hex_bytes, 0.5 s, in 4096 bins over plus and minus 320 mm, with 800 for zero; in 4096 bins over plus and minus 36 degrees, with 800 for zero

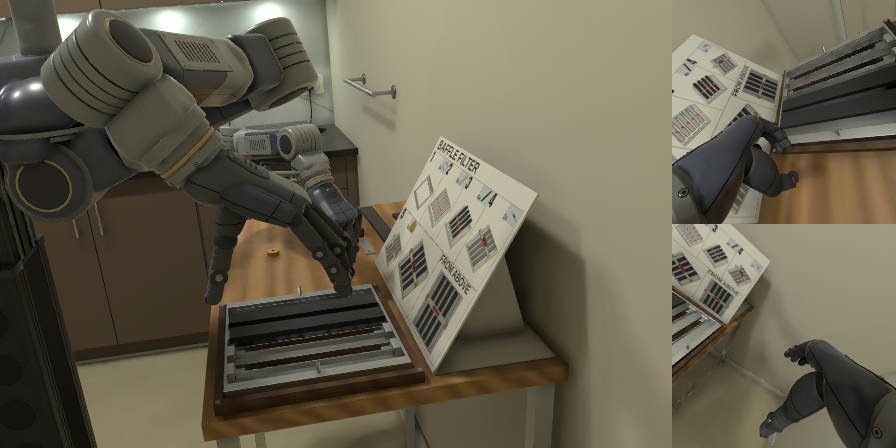R -73 233 491, 0 100 0, 99 0 17, 96, tips 15 -12 123, 21 106 124, 4 106 125, -13 107 122, -28 104 102. L -35 435 1016, -1 100 1, -60 -2 80, 36, tips 15 -21 124, 24 -72 125, 6 -72 125, -10 -41 64, -22 -39 59. Base. Camera 1370, -2 34 94, 100 7 0

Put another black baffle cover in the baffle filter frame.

8008008008008008000008008008008008008008008008008008008008008008004F2A278068217FC2619F9800800800800800800800800800800807803800800800800800800
